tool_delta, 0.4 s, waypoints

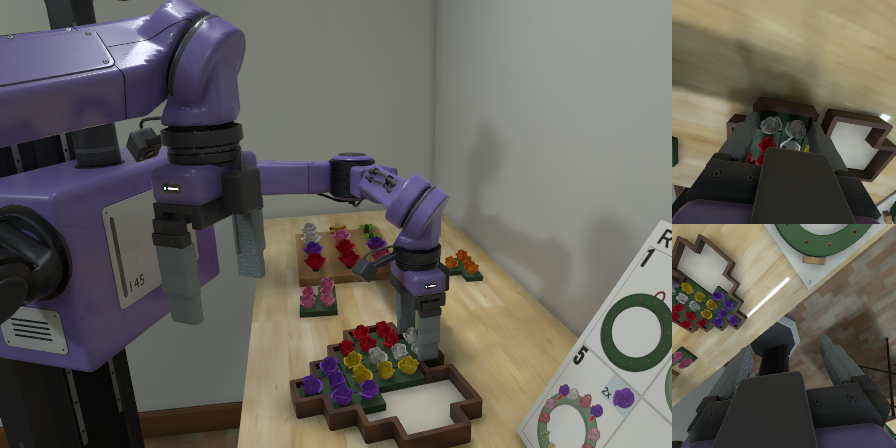R -120 199 447, 0 100 0, -40 0 -92, 94. L 104 409 691, 0 100 0, 25 0 -97, 73. Base. Camera 1208, -1 30 95, 100 5 0

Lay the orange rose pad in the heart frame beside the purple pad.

R500500500 L503496477500500502500
